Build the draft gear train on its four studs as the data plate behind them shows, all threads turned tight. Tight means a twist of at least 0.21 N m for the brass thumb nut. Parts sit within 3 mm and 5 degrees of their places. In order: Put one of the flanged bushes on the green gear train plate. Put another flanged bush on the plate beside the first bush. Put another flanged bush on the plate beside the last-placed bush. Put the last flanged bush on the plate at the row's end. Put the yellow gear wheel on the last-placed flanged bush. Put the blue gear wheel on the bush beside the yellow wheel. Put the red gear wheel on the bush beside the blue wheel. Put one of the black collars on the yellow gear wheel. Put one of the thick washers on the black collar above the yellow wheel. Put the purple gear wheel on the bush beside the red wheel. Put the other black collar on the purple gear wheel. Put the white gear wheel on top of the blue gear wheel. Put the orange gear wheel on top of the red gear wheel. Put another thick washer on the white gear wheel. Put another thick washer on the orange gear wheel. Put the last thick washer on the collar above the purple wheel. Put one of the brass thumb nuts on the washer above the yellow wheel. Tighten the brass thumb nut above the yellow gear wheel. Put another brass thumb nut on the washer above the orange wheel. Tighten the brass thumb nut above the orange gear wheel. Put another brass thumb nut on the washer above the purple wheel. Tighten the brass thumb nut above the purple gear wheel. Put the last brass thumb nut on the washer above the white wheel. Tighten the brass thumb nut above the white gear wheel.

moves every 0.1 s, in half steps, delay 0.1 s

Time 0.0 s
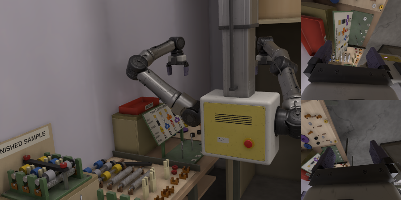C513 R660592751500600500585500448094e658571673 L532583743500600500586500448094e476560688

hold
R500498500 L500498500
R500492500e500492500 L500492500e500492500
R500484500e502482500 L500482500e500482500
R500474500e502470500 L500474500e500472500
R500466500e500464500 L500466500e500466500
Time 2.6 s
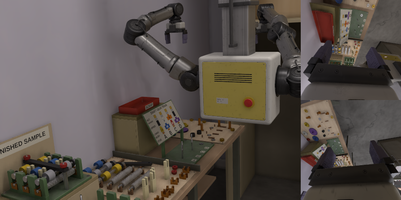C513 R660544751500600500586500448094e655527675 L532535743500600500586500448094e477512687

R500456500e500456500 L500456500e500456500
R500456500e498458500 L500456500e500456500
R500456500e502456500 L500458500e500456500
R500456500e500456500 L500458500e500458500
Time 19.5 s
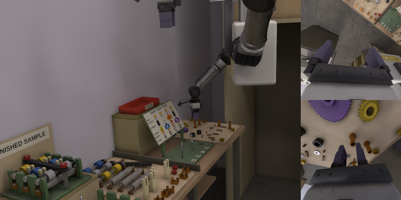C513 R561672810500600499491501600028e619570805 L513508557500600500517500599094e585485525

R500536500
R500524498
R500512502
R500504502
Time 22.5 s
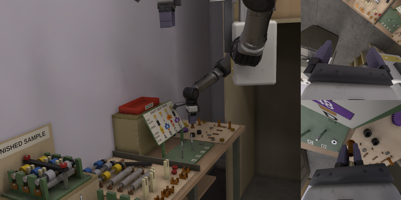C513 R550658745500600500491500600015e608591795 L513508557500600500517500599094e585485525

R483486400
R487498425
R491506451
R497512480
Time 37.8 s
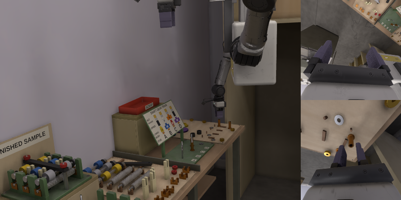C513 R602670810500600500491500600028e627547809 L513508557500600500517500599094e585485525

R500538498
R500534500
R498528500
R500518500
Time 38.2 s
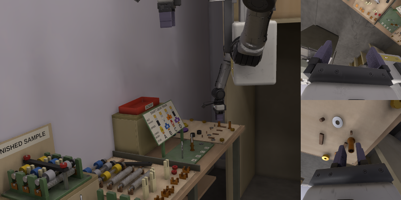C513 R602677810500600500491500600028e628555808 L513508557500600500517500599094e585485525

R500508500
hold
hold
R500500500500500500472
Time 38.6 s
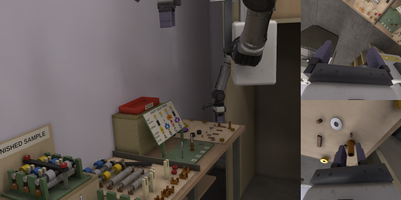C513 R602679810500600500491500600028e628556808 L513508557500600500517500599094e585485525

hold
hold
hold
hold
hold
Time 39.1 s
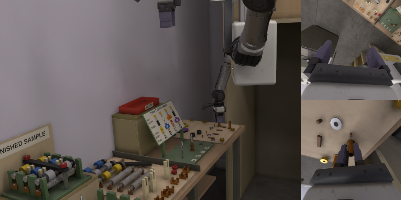C513 R602679810500600500491500600015e628556808 L513508557500600500517500599094e585485525

hold
hold
R494482489
R484466476
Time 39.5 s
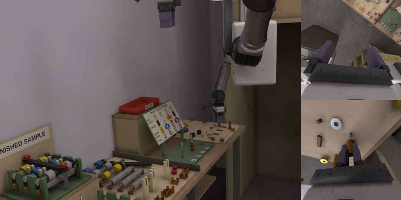C513 R602679810500600500491500600014e628555808 L513508557500600500517500599094e585485525

R467458453
R451460427
R441468409
R439474405
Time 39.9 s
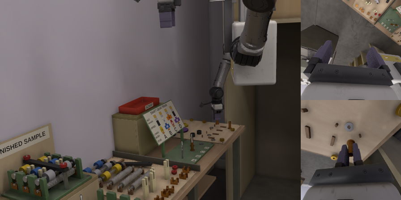C513 R594671798500600500491500600014e627551808 L513508557500600500517500599094e585485525

R439480405
R439482407
R437482403
R437482403
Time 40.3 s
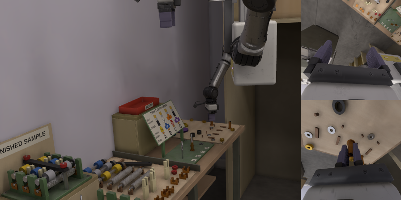C513 R582667779500600500491500600014e626560807 L513508557500600500517500599094e585485525

R437484405
R439484405e470574481
R439482405
R437482405
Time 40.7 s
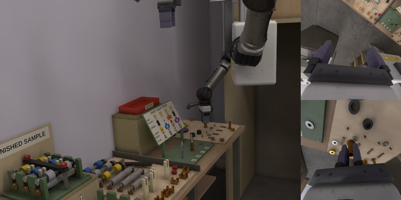C513 R569663759500600500491500600014e620575803 L513508557500600500517500599094e585485525

R439484405
R438484403
R439482405
R437482405
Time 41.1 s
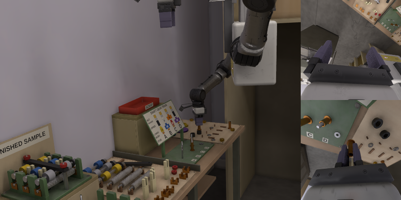C513 R557659740500600500491500600014e610593794 L513508557500600500517500599094e585485525

R439482405
R438484403
R439486405
R437486405
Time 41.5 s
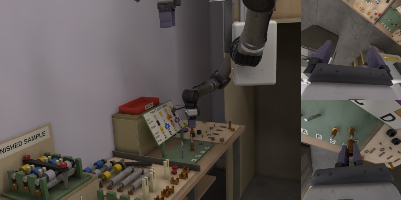C513 R544656720501600500491500600014e595607780 L513508557500600500517500599094e585485525

R439490407
R444498414
R460508436e452520443
R475516462e472510466
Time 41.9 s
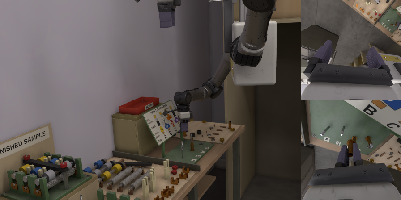C513 R532655702501600500491500600014e581614764 L513508557500600500517500599094e585485525

R489516486
R497512496
hold
hold
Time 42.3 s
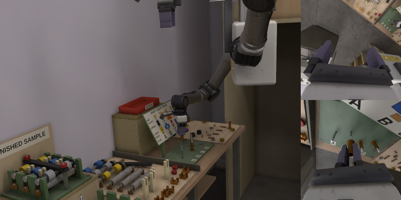C513 R530658698500600500491500600014e580615762 L513508557500600500517500599094e585485525

hold
R500506500
R500516500
R500526500
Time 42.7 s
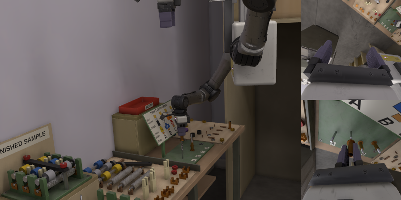C513 R530659698500600500491500600014e581615762 L513508557500600500517500599094e585485525

R500532500
R500544500
R500554500
R500560500
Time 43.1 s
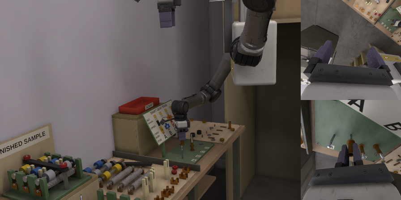C513 R530668698501600500491500600014e582617761 L513508557500600500517500599094e585485525

R500556500
R500544500
R502530500500502502514
R500514500
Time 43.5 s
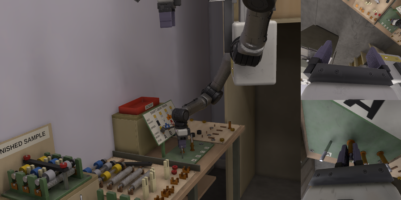C513 R530677698500600500491500600014e584618758 L513508557500600500517500599094e585485525

R500506500500500500500
hold
hold
hold
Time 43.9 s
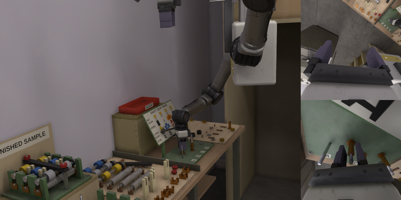C513 R530678698500600500491500600028e584619758 L513508557500600500517500599094e585485525

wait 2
R500476500
R500454500
R500442502
R505446507
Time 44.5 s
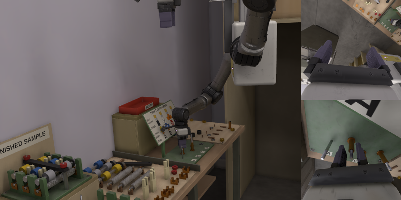C513 R530672698500600500491500600028e583617760 L513508557500600500517500599094e585485525

R523458525e510482537
R540476546
R560490567
R570498577
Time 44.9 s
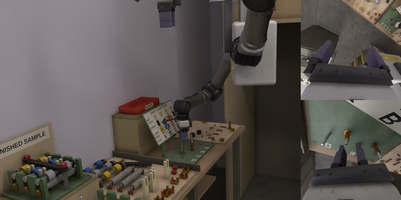C513 R535665705500600500491500600028e589613770 L513508557500600500517500599094e585485525

R575502580
R573502583
R573502581
R573502583
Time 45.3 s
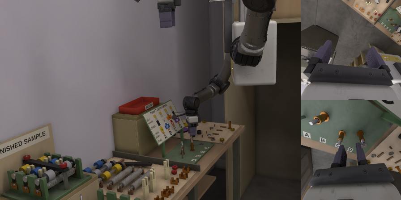C513 R550665721500600500491500600028e604604785 L513508557500600500517500599094e585485525

R573502581
R573500581
R575500582
R575502582
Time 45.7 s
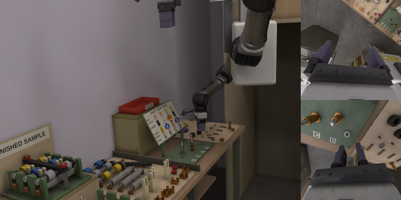C513 R565665738500600500491500600028e618588797 L513508557500600500517500599094e585485525

R573502583
R573502581
R573502581
R575502580
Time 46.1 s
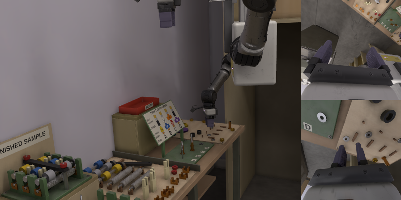C513 R581665755500600500491500600028e626569805 L513508557500600500517500599094e585485525

R573500581
R573500583
R573500583
R575502580
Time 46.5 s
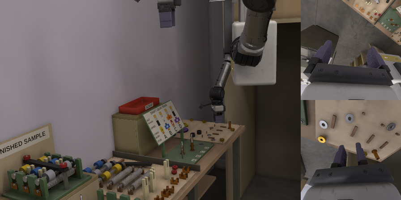C513 R596665772500600500491500600028e628552808 L513508557500600500517500599094e585485525

R575502580
R573502579
R560504567
R547508551
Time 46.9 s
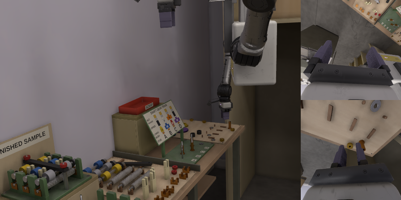C513 R611666788500600500491500600028e627542809 L513508557500600500517500599094e585485525

R530516533
R518522521
R510520508
R504512501
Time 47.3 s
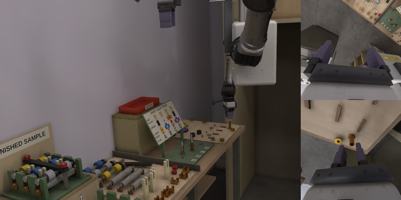C513 R616669795500600500491500600028e628544809 L513508557500600500517500599094e585485525

R500504500
R498502500
hold
hold
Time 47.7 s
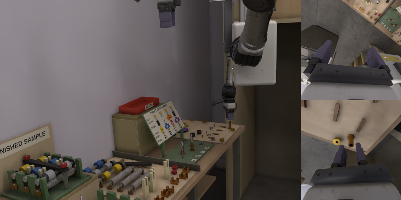C513 R616670795500600500491500600028e628545809 L513508557500600500517500599094e585485525

R500514500
R498528500
R498538498
R498536500
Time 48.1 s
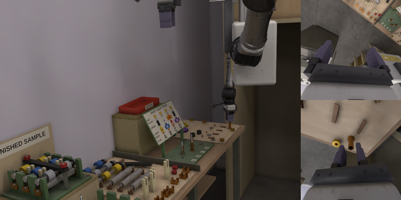C513 R616675795500600500491500600028e629549808 L513508557500600500517500599094e585485525

R498528500
R500518500
hold
R500502500
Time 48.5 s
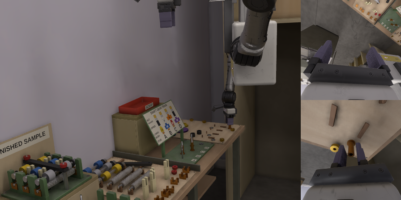C513 R616679795500600500491500600028e630554808 L513508557500600500517500599094e585485525

hold
R500500500500500500472
hold
hold
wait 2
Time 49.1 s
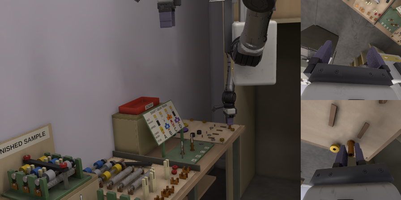C513 R616679795500600500491500600015e630554808 L513508557500600500517500599094e585485525

hold
hold
hold
R492482491
R482466479
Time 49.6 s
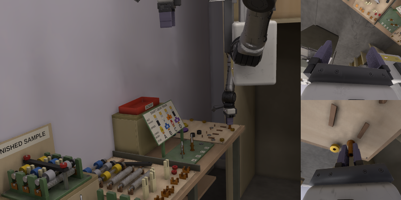C513 R616679795500600500491500600014e630553808 L513508557500600500517500599094e585485525

R464458456
R446464434
R435470416
R430476413
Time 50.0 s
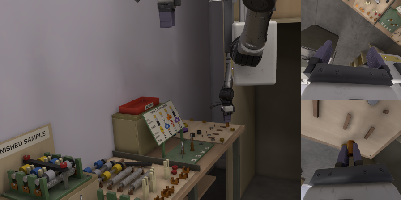C513 R608671784500600500491500600014e629551808 L513508557500600500517500599094e585485525

R430482413
R432484412
R432486410
R430486411e483572485
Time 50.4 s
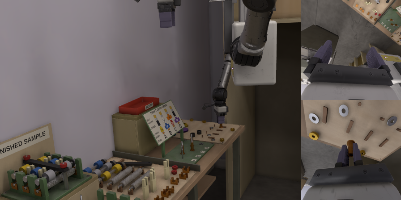C513 R594667766500600500491500600014e628561806 L513508557500600500517500599094e585485525

R430486411
R428484413
R430486411
R430486413
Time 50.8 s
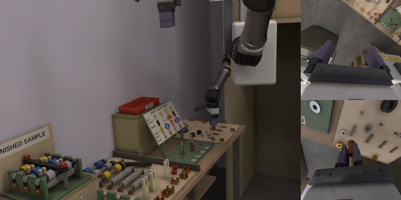C513 R579664748500600500491500600014e622579801 L513508557500600500517500599094e585485525

R430484413
R430484413
R430486411
R432486410
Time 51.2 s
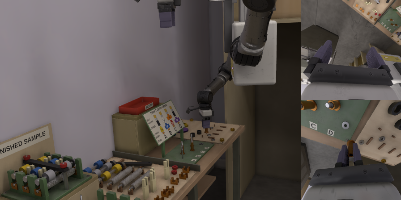C513 R565661730500600500491500600014e612597791 L513508557500600500517500599094e585485525

R432484410
R430484413
R430486413
R430486411e418544423
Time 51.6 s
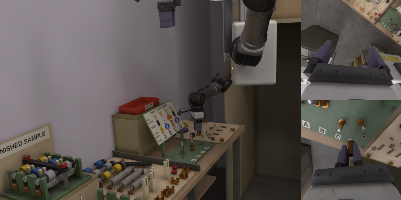C513 R551658712500600500491500600014e597611775 L513508557500600500517500599094e585485525

R432486410
R430486413
R433490416
R438496422
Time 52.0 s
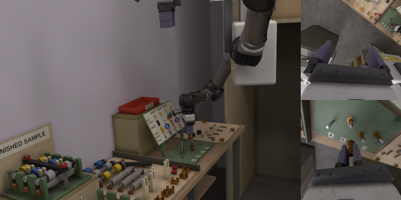C513 R537656693500600500491500600014e581617758 L513508557500600500517500599094e585485525

R455504441
R473510464
R489512486
R495510497
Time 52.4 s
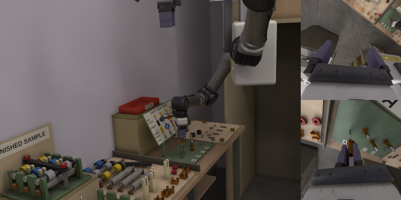C513 R528657682500600500491500600014e574619749 L513508557500600500517500599094e585485525

R500506500
hold
hold
hold
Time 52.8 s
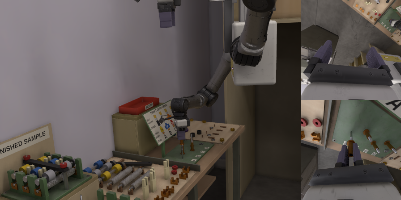C513 R528658682500600500491500600014e575619749 L513508557500600500517500599094e585485525

R498508502
R498516502
R500524502
R500530500
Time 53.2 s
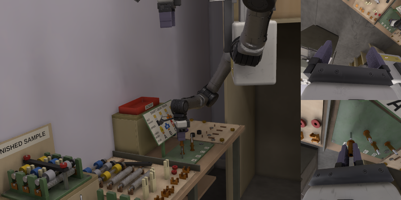C513 R528661683500600500491500600014e575619749 L513508557500600500517500599094e585485525

R500544500
R500554500
R500560500
R500558500
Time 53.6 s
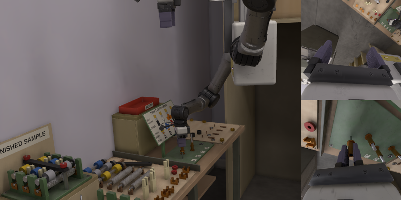C513 R528671683500600500491500600014e577621747 L513508557500600500517500599094e585485525

R500546500
R500530500500500500514
R500514500
R500506500
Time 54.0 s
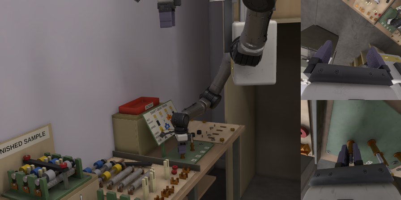C513 R528678683500600500491500600014e579622746 L513508557500600500517500599094e585485525

Re495498505
hold
hold
hold
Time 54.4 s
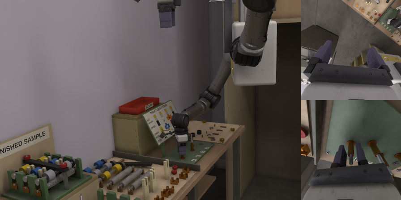C513 R528679683500600500491500600028e578622746 L513508557500600500517500598094e585485525

hold
R500476500
R500450502
R501428506
R507424515
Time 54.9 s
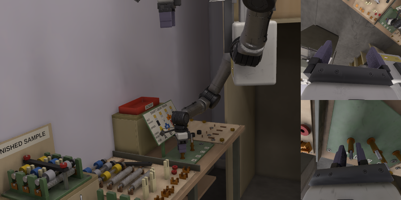C513 R528672683500600500491500600028e577620748 L513508557500600500517500599094e585485525

R519442541
R533466573500500500514
R545490596
R549502605e561466593
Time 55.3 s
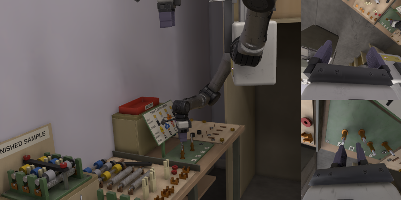C513 R533661693500600500491500600028e583617761 L513508557500600500517500599094e585485525

R549510605e565458592
R547510606
R547512606
R545510606
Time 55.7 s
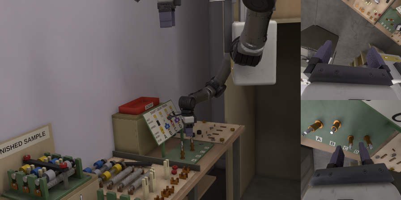C513 R543663715500600500491500600042e597608779 L513508557500600500517500598094e585485525

R539510609
R534510612
R527512611
R523512612
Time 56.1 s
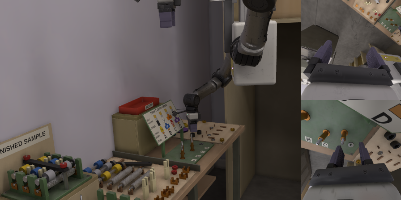C513 R550665737500600500491500600042e609594792 L513508557500600500517500599094e585485525

R518512615
R510510616
R504510615
R498510614
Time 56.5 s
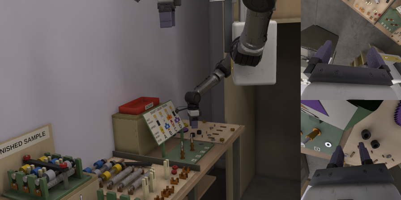C513 R553667761500600500491500600042e615582800 L513508557500600500517500599094e585485525

R491510613
R485510614
R481510615
R479510613
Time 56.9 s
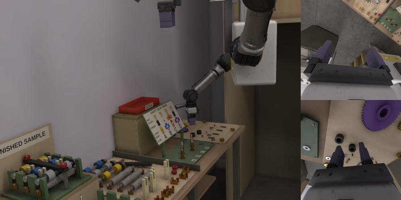C513 R551670784500600500491500600042e615576803 L513508557500600500517500599094e585485525

R479510611
R477510612
R480512609
R481516601
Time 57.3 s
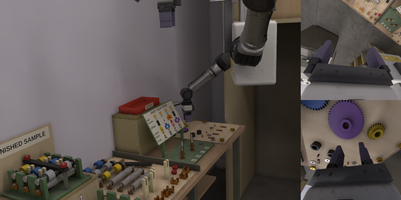C513 R547672807500600499491501600042e612578802 L513508557500600500517500599094e585485525

R486522573
R491526542
R495522519
R497514505
